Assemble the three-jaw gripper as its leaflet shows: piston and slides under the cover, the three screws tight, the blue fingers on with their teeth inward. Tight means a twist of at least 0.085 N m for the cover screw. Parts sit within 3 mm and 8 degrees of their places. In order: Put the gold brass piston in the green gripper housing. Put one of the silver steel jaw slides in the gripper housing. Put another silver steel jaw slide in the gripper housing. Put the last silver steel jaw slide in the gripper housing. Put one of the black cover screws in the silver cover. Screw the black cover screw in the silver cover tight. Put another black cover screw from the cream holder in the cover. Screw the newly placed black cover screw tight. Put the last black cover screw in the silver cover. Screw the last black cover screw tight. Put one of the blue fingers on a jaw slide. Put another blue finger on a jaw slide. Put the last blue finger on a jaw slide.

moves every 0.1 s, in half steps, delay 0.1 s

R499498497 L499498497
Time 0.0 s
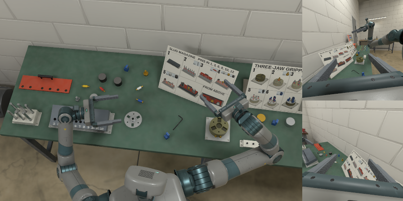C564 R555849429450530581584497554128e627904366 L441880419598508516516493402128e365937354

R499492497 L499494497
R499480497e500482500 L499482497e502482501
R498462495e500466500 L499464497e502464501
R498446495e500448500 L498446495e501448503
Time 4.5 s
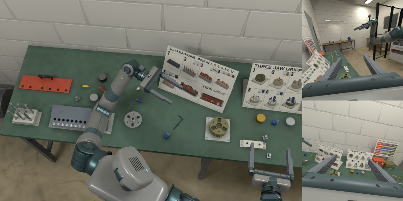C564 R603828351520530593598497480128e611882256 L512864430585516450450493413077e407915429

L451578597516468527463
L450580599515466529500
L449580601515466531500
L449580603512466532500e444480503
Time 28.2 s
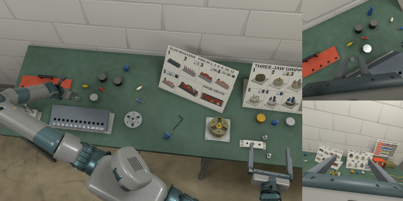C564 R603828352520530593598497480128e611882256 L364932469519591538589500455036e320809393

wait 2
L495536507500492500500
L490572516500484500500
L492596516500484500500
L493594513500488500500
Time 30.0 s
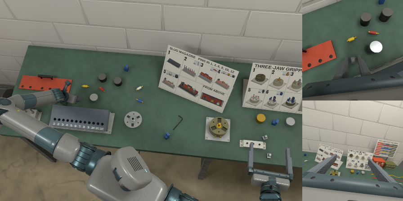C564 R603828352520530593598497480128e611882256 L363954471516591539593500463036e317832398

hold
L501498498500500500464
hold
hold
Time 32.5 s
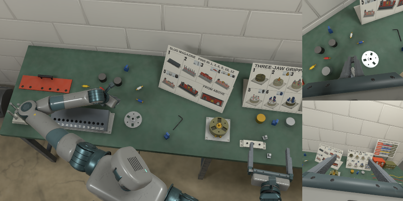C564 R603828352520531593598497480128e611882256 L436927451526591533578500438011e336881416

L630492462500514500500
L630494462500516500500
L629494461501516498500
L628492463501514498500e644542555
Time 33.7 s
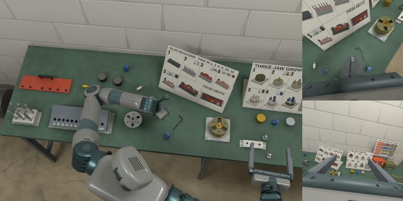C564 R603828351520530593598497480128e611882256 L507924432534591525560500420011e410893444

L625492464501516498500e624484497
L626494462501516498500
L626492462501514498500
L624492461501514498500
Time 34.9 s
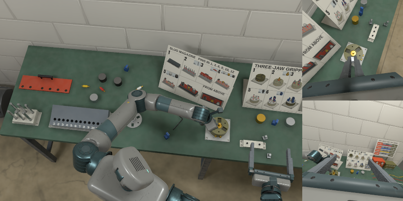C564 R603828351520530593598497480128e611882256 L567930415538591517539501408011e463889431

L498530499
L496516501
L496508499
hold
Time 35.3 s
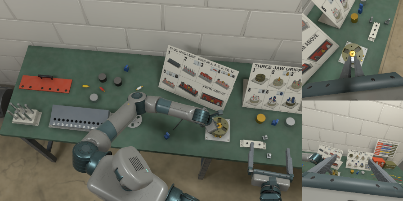C564 R603828351520530593598497480128e611882256 L567935415539591516538500408011e462891430

hold
L496500499
hold
hold
hold
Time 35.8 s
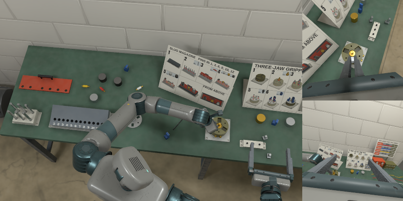C564 R603828351520530593598497480128e611882256 L567935415539591516538500408011e462891430

L498496499
hold
hold
L496496501
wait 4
L496500499
L494504498501500498500
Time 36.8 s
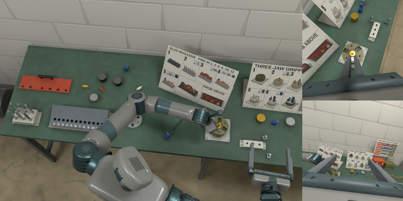C564 R603828351520530593598497480128e611882256 L567935415539591516538500408011e462891430

L494506498
hold
L496504499
L498508499
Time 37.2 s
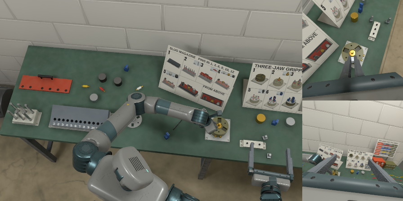C564 R603828351520530593598497480128e611882256 L567936415540590516538500408011e461892430

L498512499
L496512499
L496512501
L497512501
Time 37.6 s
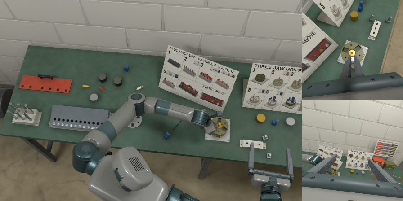C564 R603828351520530593598497480128e611882256 L567939415540590517538500408011e461894430

L497510501
L496510501
L496508501
hold
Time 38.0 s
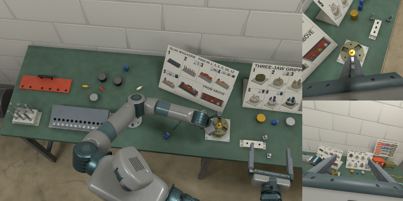C564 R603828351520530593598497480128e611882256 L567941415540590516538500408011e460895429

hold
L497500501500498500515
L497500501500498500508
hold
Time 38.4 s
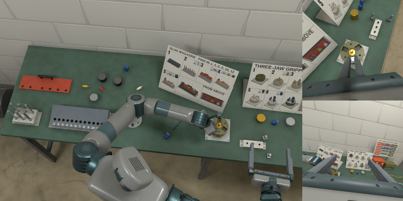C564 R603828351520530593598497480128e611882256 L567941415539590517539500408019e460895429

hold
L497496497
L491484495
L486470493
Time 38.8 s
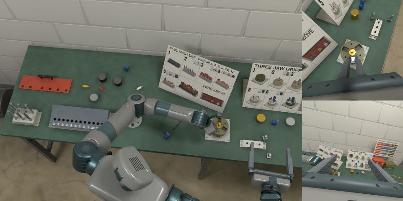C564 R603828351520530593598497480128e611882256 L567941415539590517539500408019e460895429

L477454492
L474446489
L479456493
hold
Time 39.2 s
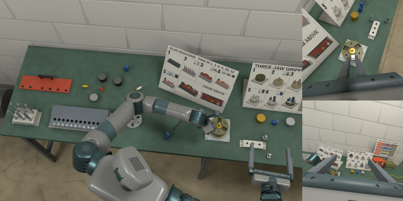C564 R603828351520530593598497480128e611882256 L563933413540590517539500408019e459892432

L494492498
hold
hold
R501476509496498501460 L472498507
R508464520489496502460 L445498518500498500500
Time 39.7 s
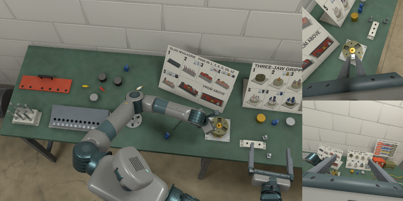C564 R603828351520531593598497480128e611880256 L563932413540590517539500408019e458891432

R520494539482492502460 L413498529500496500500
R529546555480490503460 L396500537500494500500
R535590561480490503460 L386500540500494500500
R539610558479490505481 L383500543499494502500
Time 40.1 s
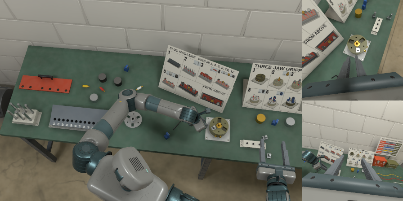C564 R608830359515541590599497485043e613872253 L548932419539590518541500409019e443893438

R536618553477490505500 L379500542499494502500
R533620550476490502500e496506494 L377500541499492502500
R529622549476490502500e499494491 L377500541499492502500
R529622549477492500500 L377500541499492502500
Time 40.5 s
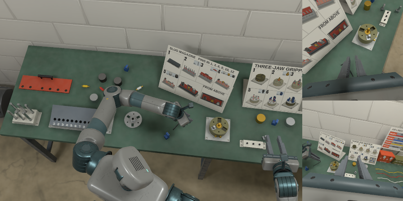C564 R615851369507554584600498492036e612874253 L527932426538590519545500411019e421894443

R531622549477492500500 L379500542499494502500
R531618549477490500500 L381500543500494500500
R531608545478490501500 L390500540500494500500
R529598538481492500500e518454521 L401500535500494500500
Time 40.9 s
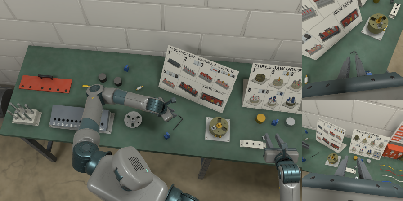C564 R621873379502566575600498499036e614866253 L505932434537590521549500413019e399893444

R528596535483494500500e515510548 L406500530499494502500
R531604539481492500500e512558579 L406500530
R530612547479490499500 L413502531499496502500
R531616551477490498500 L427500527500496500500
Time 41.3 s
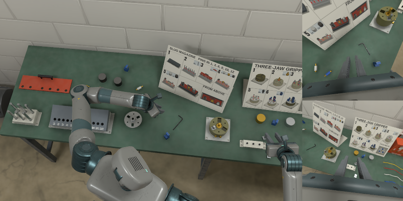C564 R627891386498574567600499504036e617872263 L489933440536591522551500414019e381889441

R531618551475490498500 L446500519500496500500
R531618549475490498500 L468498508
R532614547476490496500
R531606545478492496500 L496498499
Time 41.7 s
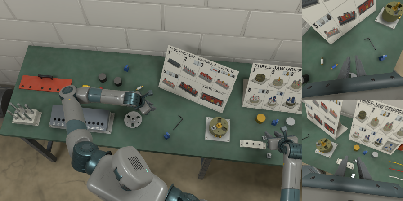C564 R633913395494583555599500511036e616883281 L480933443536591523553500415019e373887439

R526594539480494495500
R521574531484494497500
R514550520491496497500
R507524509494498498500
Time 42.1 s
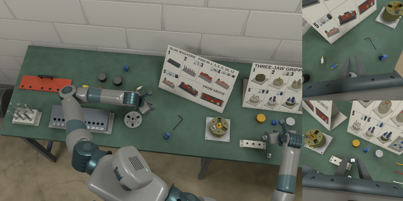C564 R638930402492589544599500516036e615888294 L480933444536591523553500415019e373887439

hold
hold
hold
L498500499
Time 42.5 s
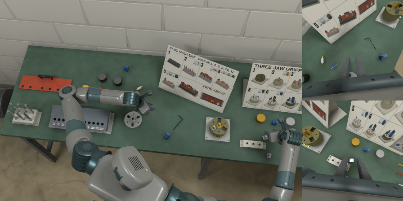C564 R639932403493590543599500517036e615889295 L480933443536591523553500415019e373887439

hold
hold
R496496499 L496500499
R495494496 L497502497
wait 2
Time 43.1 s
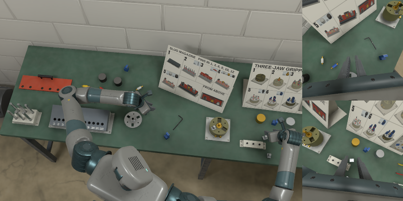C564 R638931403493590543599500516036e615888295 L480933443536591523553500415019e373887439

R498498499 L498498499
hold
R498500499
R497528501500492500500
R498566506500484500500
R498592506500482500500
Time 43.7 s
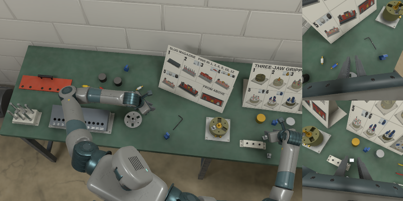C564 R639934403492590543598500519036e614890296 L480933443536591523553500415019e373887439

R496596505501486498500
R495582502501492498500
R496562501
R497536501
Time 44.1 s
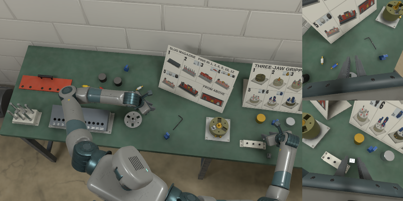C564 R638951404488590542596500527036e611896298 L480933443536591523553500415019e373887439

hold
hold
hold
R499496497500500500464
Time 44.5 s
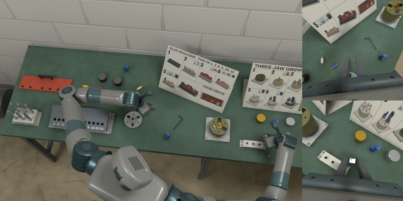C564 R638954404488590542596500527036e611897298 L480933443536591523553500415019e373887439

hold
hold
hold
hold
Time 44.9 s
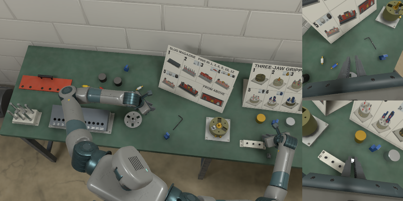C564 R638954404488590542596500527011e611896298 L480933443536591523553500415019e373887439

hold
R498468499e502496505
R496436499500502500500e508486503
R487402500500512500500
R473386503500524500500
R446390508500536500500
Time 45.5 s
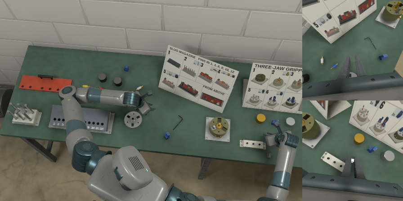C564 R637943404490590542597500523011e613893296 L480933443536591523553500415019e373887439

R421402512500542500500
R398424517502544501500
R388436517501546503500
R379450517501546503500e483526549
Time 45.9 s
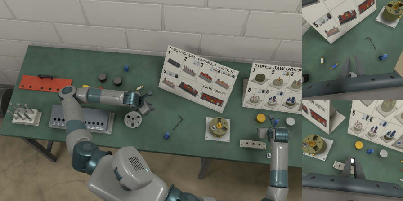C564 R624927407502590544600499497011e614891297 L480933443536591523553500415019e373887439

R377458518501546503500
R374466519500546500500
R374474519500546500500e473524594
R374492519499548502500e478504596
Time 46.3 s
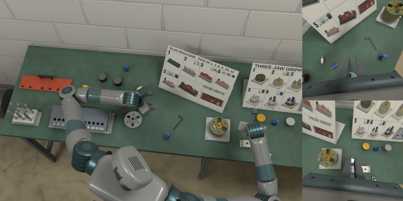C564 R602920410514590542595500469011e609897310 L480933443536591523553500415019e373887439

R382512515499546502500e485488590
R407546510499540502500e492480563
R441572505500532500500e501480534
R472572501501520503500e506484506
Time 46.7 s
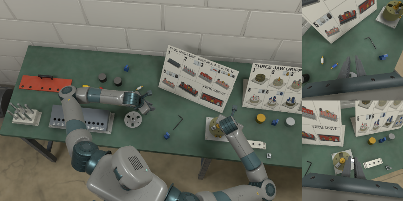C564 R583924413525590536583499444011e608894322 L480933444536591523553500415019e373887439

R491556497e506492496
R498534495
R499518496500500500500
R498508499
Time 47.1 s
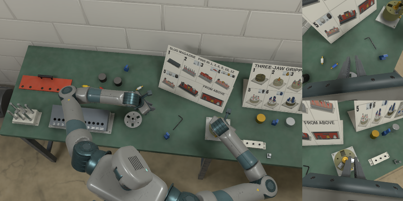C564 R581934413526590535579501439011e608894320 L480933443536591523553500415019e373887439

hold
R498500499
hold
hold
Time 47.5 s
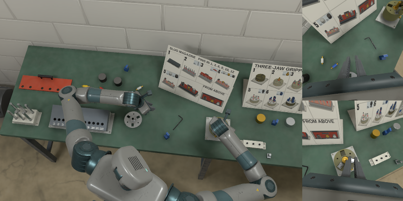C564 R581935413527590535579500439011e608894321 L480933443536591523553500415019e373887439

hold
R499498497
R501502498
R501506498
R501508498
R499506497
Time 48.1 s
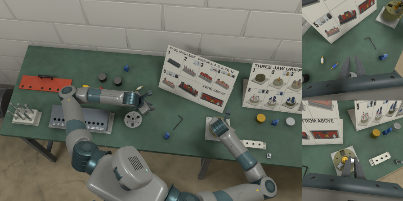C564 R581936413527590535579500439011e608895320 L480933443536591523553500415019e373887439

R499506497
R499508497
R499512497
R499512497
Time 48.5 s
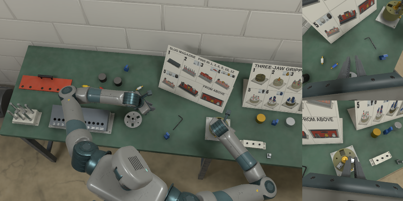C564 R581938413527590535579500439011e608895320 L480933443536591523553500415019e373887439

R499514497
R499512497
R499510497
R499510497
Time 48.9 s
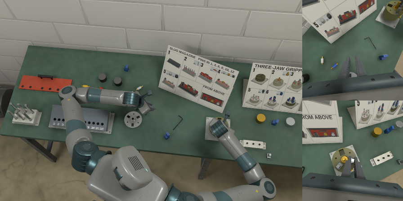C564 R581940413527590535579500439011e607896319 L480933443536591523553500415019e373887439

R499508497
hold
hold
R499502497500500500514
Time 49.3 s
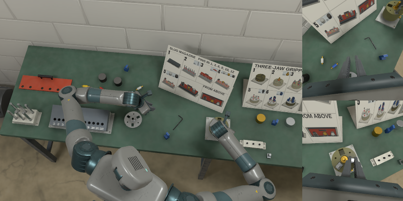C564 R581941413527590535579500439011e607897319 L480933443536591523553500415019e373887439

R499502497500500500508
hold
hold
R497492497
R493478491
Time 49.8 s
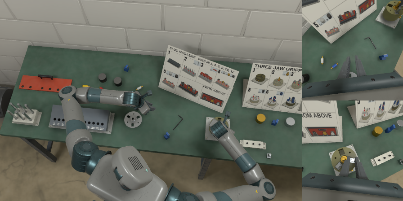C564 R581942413527590535579500439019e607897319 L480933443536591522553500415019e373887439

R488460485
R485446478
R485446478
R490464486
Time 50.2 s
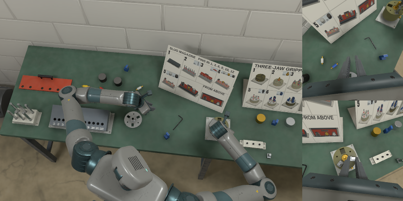C564 R579935411527590535579500439019e608894319 L480933443536591523553500415019e373887439

hold
R499496497
hold
R499498497
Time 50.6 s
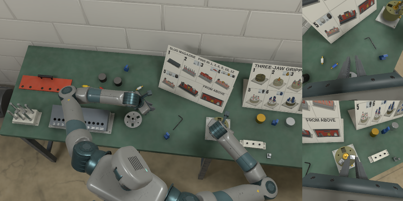C564 R578932410527590535579500439019e609894320 L480933443536591522553500415019e373887439

R507496492500498500517
R529490483500494500500
R556482469500488500500
R581476457499484502500
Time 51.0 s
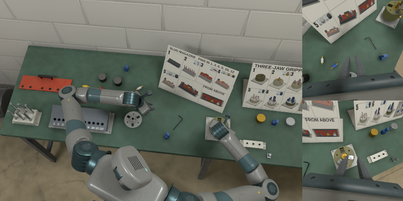C564 R583931407526590536581500442036e611891314 L480933444536591522553500415019e373887439

R595470447499482502500
R605468444499480502500
R606466442500480500500
R607468443500480500500e524430392
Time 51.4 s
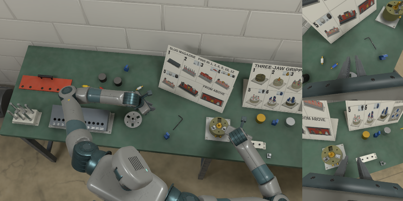C564 R601926398520590538588500452036e618881295 L480933443536591523553500415019e373887439

R607468443500480500500e517428398
R608474441500480500500
R610480441500480500500
R610492441498480499500
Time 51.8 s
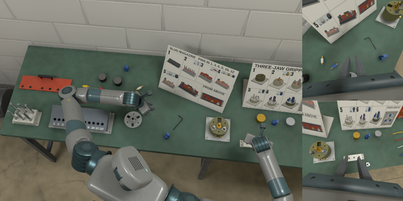C564 R621921388515590540593500464036e620868276 L480933443536591523553500415019e373887439

R603508443498480499500
R588530451500482500500
R567548462500484500500
R538552477500486500500
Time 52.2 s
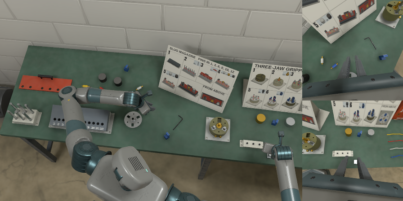C564 R637926379510591541597501475036e619863267 L480933443536591523553500415019e373887439

R517544489
R504526495
R499510497501498498500
hold
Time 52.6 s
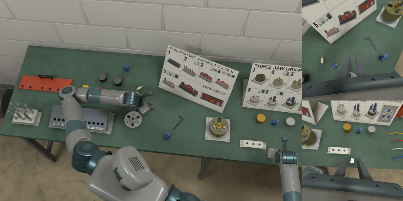C564 R640932377508591541598501479036e619864266 L480933443536591523553500415019e373887439

hold
hold
R501536498498498499500
R503574499498496499500
